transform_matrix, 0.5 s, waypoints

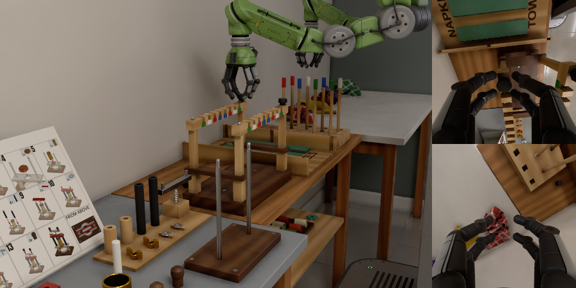R 504 -348 1037, 1 3 -100, 56 83 4, 33, tips 18 -25 147, 18 25 147, -18 24 146, -18 -25 147. L 472 383 1022, -2 2 -100, -99 14 2, 25, tips 19 20 147, 18 -21 147, -18 -20 146, -18 20 147. Base. Camera -247 1824 1301, 47 -84 -26, -87 -49 -2
right matrix: -0.827 0.562 0.014 0.504 0.562 0.827 0.033 -0.348 0.007 0.035 -0.999 1.037; gripper: 0.033; thumb: 0.018 -0.025 0.147; index: 0.018 0.025 0.147; middle: -0.018 0.024 0.146; ring: -0.018 -0.025 0.147
left matrix: -0.138 -0.990 -0.017 0.472 -0.990 0.137 0.021 0.383 -0.018 0.020 -1.000 1.022; gripper: 0.025; thumb: 0.019 0.020 0.147; index: 0.018 -0.021 0.147; middle: -0.018 -0.020 0.146; ring: -0.018 0.020 0.147
base: 0.000 0.000 0.000

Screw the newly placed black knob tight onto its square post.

right thumb: 0.018 -0.025 0.146; middle: -0.018 0.023 0.147; ring: -0.018 -0.024 0.147
left matrix: 0.821 -0.571 -0.016 0.471 -0.570 -0.821 0.021 0.383 -0.025 -0.008 -1.000 1.022; gripper: 0.012; thumb: 0.019 0.015 0.145; index: 0.018 -0.012 0.144; middle: -0.018 -0.014 0.146; ring: -0.018 0.013 0.145
